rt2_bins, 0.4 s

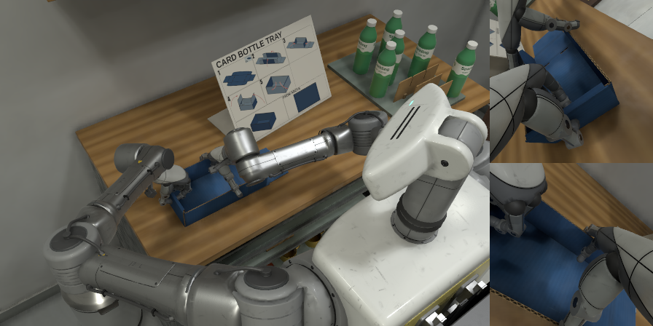R 619 -8 48, -14 0 -99, 99 -4 -14, 104, tips 6 -33 122, 28 150 109, 7 108 136, -18 149 111. L 637 140 41, 2 13 -99, 3 99 13, 1, tips 17 -36 122, 20 -56 119, 7 -50 66, -11 -46 61. Base. Camera -124 428 1115, 54 -38 -75, -56 -83 1

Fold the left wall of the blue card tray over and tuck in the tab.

0 128 128 128 128 128 128 0 128 124 127 129 132 126 128 128 128 129 135 123 128 128 135 131 128 127 255 128 128 128 128 128 128 128 128 128 128 128 128 128 128 128
